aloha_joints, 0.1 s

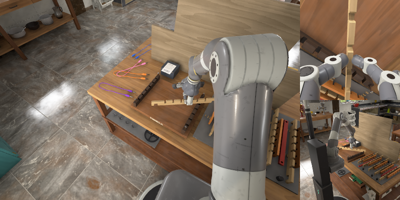R joints -36 35 -13 101 -1 47 -27, 572 257 161, 6 4 -100, 84 54 7, 4, tips 0 -15 175, 30 100 175, 0 13 177, -30 95 176. Torso joints 832. Base. Camera 4 192 872, 52 28 -81, 48 -88 0
[-0.633, 0.617, -0.219, 1.770, -0.011, 0.823, -0.477, 0.03, 0.000, -0.015, 0.175, 0.030, 0.100, 0.175, 0.000, 0.013, 0.177, -0.030, 0.095, 0.176, 0.832, 0.000, 0.000, 0.000]

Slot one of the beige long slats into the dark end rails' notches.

[-0.744, 0.609, -0.268, 1.795, 0.011, 0.812, -0.262, 0.00, 0.000, -0.002, 0.170, 0.030, 0.100, 0.175, 0.000, -0.008, 0.168, -0.030, 0.095, 0.176, 0.832, 0.000, 0.000, 0.000]
